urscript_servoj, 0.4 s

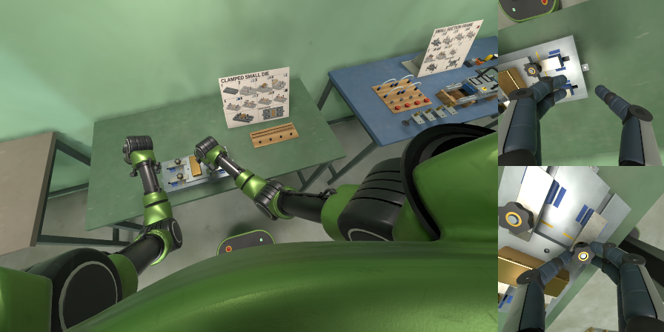R joints -33 20 68 6 -56 169, 539 78 95, -11 -9 -99, -74 -65 14, 24, tips 0 -21 145, 12 21 147, -12 20 147. L joints 8 12 90 -35 -85 -117, 558 353 170, 0 -1 -100, 29 96 -1, 41, tips 0 30 145, 12 -29 146, -12 -29 147. Torso joints 833. Base. Camera 94 -14 957, 42 -11 -90, -25 -97 0
servoj([-0.5673, 0.3536, 1.1848, 0.0992, -0.9835, 2.9577]) # right
rq_move(206) # right
set_thumb([0.000, -0.021, 0.145]) # right
set_index([0.012, 0.021, 0.147]) # right
set_middle([-0.012, 0.020, 0.147]) # right
servoj([0.1418, 0.2167, 1.5779, -0.6182, -1.4780, -2.0497]) # left
rq_move(171) # left
set_thumb([0.000, 0.030, 0.145]) # left
set_index([0.012, -0.029, 0.146]) # left
set_middle([-0.012, -0.029, 0.147]) # left
set_torso([0.833])
set_base([0.000, 0.000, 0.0000])

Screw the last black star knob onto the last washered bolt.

servoj([-0.5438, 0.3636, 1.1708, 0.3140, -1.0602, 2.5224]) # right
rq_move(185) # right
set_thumb([0.000, -0.027, 0.145]) # right
set_index([0.012, 0.026, 0.147]) # right
set_middle([-0.012, 0.026, 0.147]) # right
